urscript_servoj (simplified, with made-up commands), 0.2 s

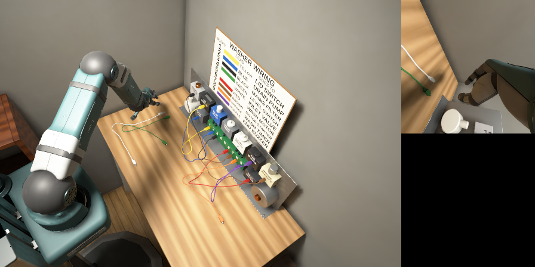R joints -33 63 94 -34 -52, 628 352 153, 64 -14 -75, 30 95 8, 15, tips 15 25 124, 15 67 126, 6 44 74. Torso joints 860. Base. Camera 110 -425 1134, 44 40 -80, 73 -68 7
servoj([-0.5803, 1.1012, 1.6421, -0.5848, -0.9058])
rq_move(214)
set_thumb([0.015, 0.025, 0.124])
set_index([0.015, 0.067, 0.126])
set_middle([0.006, 0.044, 0.074])
set_torso([0.860])
set_base([0.000, 0.000, 0.0000])

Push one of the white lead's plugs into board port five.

servoj([-0.6196, 1.1959, 1.5403, -0.5960, -1.0603])
set_thumb([0.015, 0.026, 0.125])
set_index([0.014, 0.068, 0.125])
set_base([0.000, 0.000, 0.0002])
